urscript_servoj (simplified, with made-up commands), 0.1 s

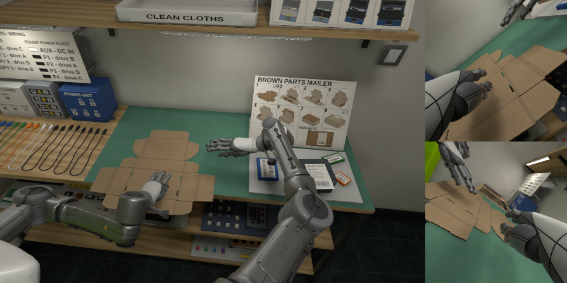R joints 59 49 -47 58 126 -72 -76, 740 -267 883, 5 34 -94, 13 93 35, 39, tips 30 104 101, 29 155 104, 5 165 112, -19 155 107. L joints 54 25 -77 124 13 -106 96, 527 -27 866, 12 0 -99, -99 0 -12, 39, tips 31 -105 101, 29 -155 105, 4 -165 110, -19 -157 105. Torso joints 691. Base. Camera 54 -270 1661, 71 8 -70, 11 -99 0
right: servoj([1.0348, 0.8590, -0.8145, 1.0043, 2.1961, -1.2495, -1.3306])
right: rq_move(159)
right: set_thumb([0.030, 0.104, 0.101])
right: set_index([0.029, 0.155, 0.104])
right: set_middle([0.005, 0.165, 0.112])
right: set_ring([-0.019, 0.155, 0.107])
left: servoj([0.9493, 0.4364, -1.3503, 2.1684, 0.2318, -1.8495, 1.6693])
left: rq_move(159)
left: set_thumb([0.031, -0.105, 0.101])
left: set_index([0.029, -0.155, 0.105])
left: set_middle([0.004, -0.165, 0.110])
left: set_ring([-0.019, -0.157, 0.105])
set_torso([0.691])
set_base([0.000, 0.000, 0.0000])

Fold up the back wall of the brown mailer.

right: servoj([1.0277, 0.8432, -0.8195, 0.9955, 2.1846, -1.2417, -1.3359])
right: rq_move(158)
right: set_thumb([0.031, 0.104, 0.101])
right: set_middle([0.005, 0.166, 0.110])
right: set_ring([-0.019, 0.156, 0.105])
left: servoj([0.8969, 0.4496, -1.4069, 2.1126, 0.1617, -1.7735, 1.6878])
left: set_thumb([0.030, -0.106, 0.100])
left: set_middle([0.004, -0.166, 0.110])
left: set_ring([-0.020, -0.156, 0.105])
set_torso([0.690])
set_base([0.000, 0.000, 0.0002])
